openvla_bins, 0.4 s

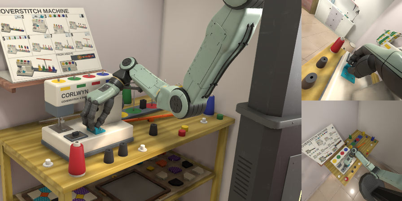R -207 92 1317, -25 95 17, -69 -4 -72, 8, tips 20 51 147, 31 78 150, 8 78 149, -14 51 67. Base. Camera 615, 6 -95 -31

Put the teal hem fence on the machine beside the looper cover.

128 128 128 128 128 128 50 128 117 129 128 133 128 128 133 128 128 128 130 128 128 128
